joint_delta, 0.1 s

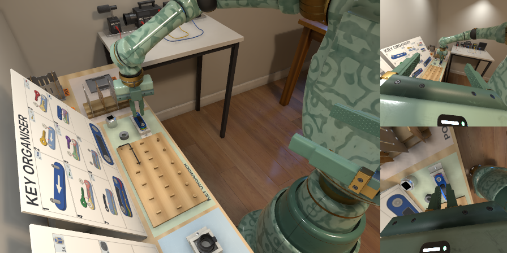R joints 68 69 -83 82 106 -83 -41, 449 -485 54, 0 0 -100, -98 19 0, 13. L joints 23 28 -20 143 -120 65 -42, 341 17 354, 21 -97 -7, -97 -20 -12, 110. Torso joints 366. Base. Camera 613 134 577, -37 -63 -69, -87 50 1

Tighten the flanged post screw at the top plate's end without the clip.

R498499504515496494435500 L501500500500500500501500
